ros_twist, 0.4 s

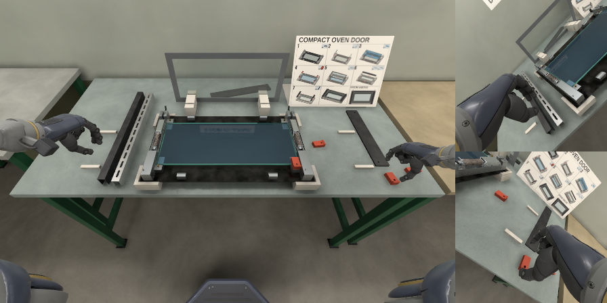R 486 -559 895, 0 1 -100, 100 9 0, 44, tips 15 6 124, 15 87 125, 7 43 74, -10 40 66, -21 39 60. L 469 371 1031, 17 -5 -98, -95 25 -18, 17, tips 15 -31 125, 23 -63 125, 6 -63 126, -10 -40 66, -21 -40 59. Base. Head 0 51. Camera 108 -1 1455, 62 0 -78, 0 -100 0

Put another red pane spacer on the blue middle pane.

right_twist: {linear: {x: -0.002, y: -0.056, z: -0.091}, angular: {x: 0.00, y: 0.00, z: 0.00}}
right_gripper: {position: 0.044}
right_thumb: {thumb_x: 0.000, thumb_y: 0.000, thumb_z: 0.000}
right_index: {index_x: 0.000, index_y: 0.000, index_z: 0.000}
right_middle: {middle_x: 0.000, middle_y: 0.000, middle_z: 0.000}
right_ring: {ring_x: 0.000, ring_y: 0.000, ring_z: 0.000}
right_little: {little_x: 0.000, little_y: 0.000, little_z: 0.000}
left_twist: {linear: {x: 0.000, y: -0.001, z: 0.000}, angular: {x: 0.00, y: 0.00, z: 0.00}}
left_gripper: {position: 0.017}
left_thumb: {thumb_x: 0.000, thumb_y: 0.000, thumb_z: 0.000}
left_index: {index_x: 0.000, index_y: 0.000, index_z: 0.000}
left_middle: {middle_x: 0.000, middle_y: 0.000, middle_z: 0.000}
left_ring: {ring_x: 0.000, ring_y: 0.000, ring_z: 0.000}
left_little: {little_x: 0.000, little_y: 0.000, little_z: 0.000}
cmd_vel: {linear: {x: 0.000, y: 0.000}, angular: {z: 0.000}}
head: {pan: 0.00, tilt: 0.00}
